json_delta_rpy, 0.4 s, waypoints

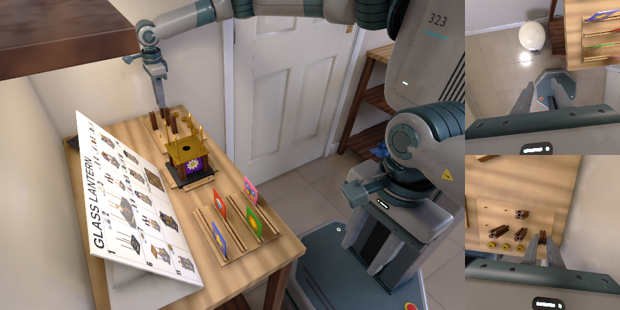R 551 -699 75, 0 0 -100, 7 -100 0, 21. L 406 140 178, 0 0 -100, 6 -100 0, 46. Base. Camera 719 265 630, -33 -67 -66, -90 45 -1

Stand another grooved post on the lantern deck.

{"right": {"position": {"x": -0.1, "y": 0.5, "z": 17.7}, "grip": 0.08}, "left": {"position": {"x": 0.0, "y": -0.2, "z": 0.0}}}
